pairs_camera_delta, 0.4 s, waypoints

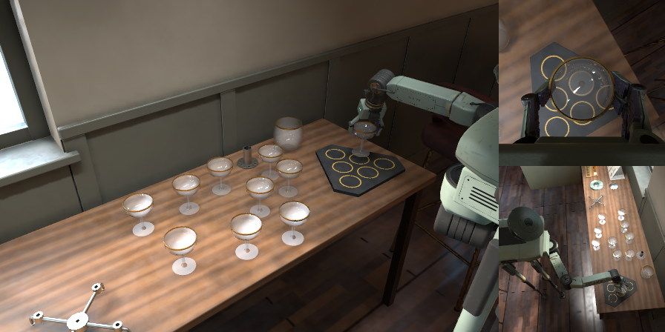R 430 -135 1585, -2 57 82, 100 -6 6, 89. Base. Camera 900, -1 -84 -55

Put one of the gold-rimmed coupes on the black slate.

position x=+0 y=+22 z=+14 grip=-6 | base forward=+0 left=+0 turn_left=+0.0
